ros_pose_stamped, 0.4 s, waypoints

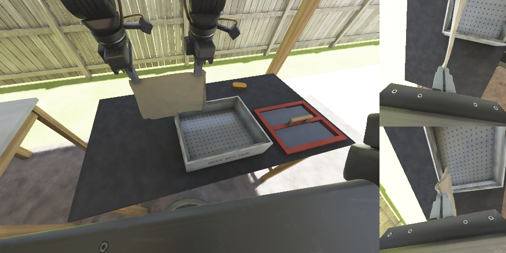R 536 -94 313, 21 2 -98, -97 -9 -21, 3. L 519 115 316, 21 -6 -98, -97 -9 -21, 2. Base. Head -8 53. Camera 124 -10 554, 59 -8 -80, -14 -99 0
right_pose: {position: {x: 0.5363, y: -0.0942, z: 0.3131}, orientation: {x: -0.735, y: 0.669, z: -0.071, w: 0.077}}
right_gripper: {position: 0.0025}
left_pose: {position: {x: 0.5188, y: 0.1154, z: 0.3155}, orientation: {x: -0.731, y: 0.674, z: -0.098, w: 0.051}}
left_gripper: {position: 0.0022}
base: {forward: 0.0000, left: 0.0000, turn_left: 0.000}
head: {pan: -0.139, tilt: 0.926}

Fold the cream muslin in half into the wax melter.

right_pose: {position: {x: 0.5728, y: -0.1987, z: 0.3135}, orientation: {x: -0.735, y: 0.663, z: -0.098, w: 0.105}}
right_gripper: {position: 0.0040}
left_pose: {position: {x: 0.5540, y: 0.0120, z: 0.3142}, orientation: {x: -0.726, y: 0.669, z: -0.145, w: 0.062}}
left_gripper: {position: 0.0054}
